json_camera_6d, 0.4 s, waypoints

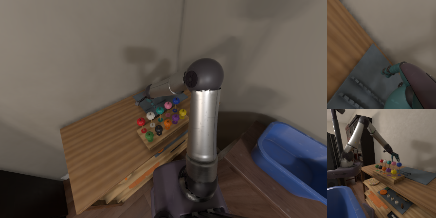R -102 -55 831, 20 49 85, -60 -62 50, 96, tips 15 -12 123, 24 105 125, 7 107 126, -10 40 66, -22 39 59. Base. Head -8 50. Camera 760, 0 -64 -77
{"arm": {"position": [-0.102, -0.055, 0.831], "rotation": [-0.773, 0.610, -0.173, -0.602, -0.619, 0.504], "gripper": 0.096, "thumb": [0.015, -0.012, 0.123], "index": [0.024, 0.105, 0.125], "middle": [0.007, 0.107, 0.126], "ring": [-0.010, 0.040, 0.066], "little": [-0.022, 0.039, 0.059]}, "base": [0.000, 0.000, 0.000], "head": [-0.142, 0.876]}

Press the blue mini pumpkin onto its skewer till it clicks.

{"arm": {"position": [-0.086, -0.095, 0.724], "rotation": [-0.771, 0.612, -0.175, -0.603, -0.614, 0.509], "gripper": 0.096, "thumb": [0.015, -0.012, 0.123], "index": [0.024, 0.106, 0.124], "middle": [0.006, 0.107, 0.126], "ring": [-0.010, 0.040, 0.066], "little": [-0.022, 0.039, 0.059]}, "base": [0.000, 0.000, 0.000], "head": [-0.142, 0.876]}
